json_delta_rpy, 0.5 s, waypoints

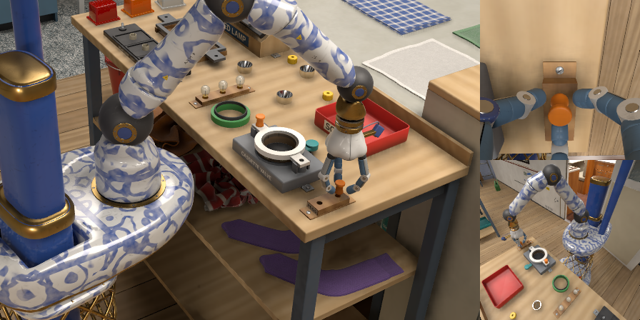R 427 -284 48, -3 -2 -100, -61 -79 3, 31, tips 0 -24 146, 20 11 145, -20 11 146. Base. Camera -722 -1158 1099, 57 59 -57, 74 -67 5

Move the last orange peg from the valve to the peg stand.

{"arm": {"position": {"x": 1.8, "y": 21.3, "z": 69.3}, "rotation": {"roll": -7.9, "pitch": -9.9, "yaw": 4.9}, "grip": 0.39, "thumb": {"thumb_x": 0.0, "thumb_y": -11.1, "thumb_z": 0.7}, "index": {"index_x": 10.3, "index_y": 6.3, "index_z": 0.7}, "middle": {"middle_x": -10.7, "middle_y": 6.3, "middle_z": 0.7}}, "base": {"forward": -0.1, "left": 0.0, "turn_left": 0.0}}
